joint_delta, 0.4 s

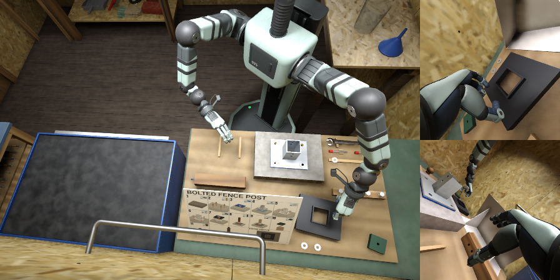R joints 124 -1 8 109 -64 9 -72, 440 79 170, 11 59 -80, 14 79 60, 81, tips 13 -10 103, 18 89 104, 3 90 105, -11 90 102. L joints 148 38 -62 103 -36 2 -30, 351 600 108, 0 -1 -100, -91 -41 0, 22, tips 13 -15 91, 13 -63 91, 5 -37 62, -9 -34 55. Torso joints 709. Base. Camera 725 400 1136, -21 -33 -92, -71 70 -9

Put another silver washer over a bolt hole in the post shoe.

R492493510496500511495500t500500500r500500500 L437483603433661519722501t500501500i500499500m500500500r500500500 B500500500
